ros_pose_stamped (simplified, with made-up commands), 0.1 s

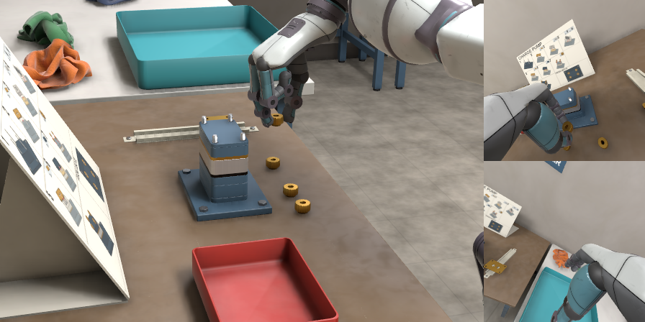R 545 -429 445, 0 0 -100, 100 0 0, 119, tips 21 -14 152, 30 130 154, 6 130 155. L 613 123 124, 1 1 -100, -90 -44 -1, 8, tips 21 -37 153, 24 -75 154, 9 -55 79. Camera 837 1342 585, -12 -91 -40, -99 13 1
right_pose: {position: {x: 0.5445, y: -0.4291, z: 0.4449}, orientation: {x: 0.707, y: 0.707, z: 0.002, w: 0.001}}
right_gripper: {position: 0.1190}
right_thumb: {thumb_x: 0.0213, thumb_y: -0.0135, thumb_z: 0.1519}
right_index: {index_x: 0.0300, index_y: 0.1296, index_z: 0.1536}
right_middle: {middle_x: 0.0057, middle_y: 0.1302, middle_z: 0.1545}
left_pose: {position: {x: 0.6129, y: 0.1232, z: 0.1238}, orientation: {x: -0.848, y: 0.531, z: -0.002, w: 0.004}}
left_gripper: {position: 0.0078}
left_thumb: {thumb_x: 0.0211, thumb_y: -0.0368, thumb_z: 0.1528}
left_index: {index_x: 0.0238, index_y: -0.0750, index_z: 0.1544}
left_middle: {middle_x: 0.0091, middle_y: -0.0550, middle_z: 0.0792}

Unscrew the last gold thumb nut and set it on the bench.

right_pose: {position: {x: 0.5449, y: -0.4292, z: 0.4445}, orientation: {x: 0.707, y: 0.707, z: 0.001, w: 0.001}}
left_pose: {position: {x: 0.6053, y: 0.1238, z: 0.0798}, orientation: {x: -0.819, y: 0.574, z: -0.002, w: 0.004}}
left_gripper: {position: 0.0000}
left_thumb: {thumb_x: 0.0227, thumb_y: -0.0523, thumb_z: 0.1488}
left_index: {index_x: 0.0266, index_y: -0.0600, index_z: 0.1492}
left_middle: {middle_x: 0.0091, middle_y: -0.0550, middle_z: 0.0791}
